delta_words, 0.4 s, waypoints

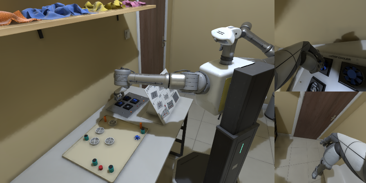R 784 458 1490, 0 100 0, -46 0 89, 104, tips 9 -10 133, 25 112 135, 7 113 135, -11 113 131. L -188 773 1218, 0 100 0, 98 0 21, 0, tips 18 -45 132, 26 -58 135, 6 -52 131, -11 -46 61. Base. Camera 819, -2 49 87, 100 5 0

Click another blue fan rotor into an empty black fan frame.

R left 1 up 1 tipaway 0 L left 12 up 21 near 50 tipnear 1 ccw 4 open 29t497517502i500485501m501480504r500502511 B500500500
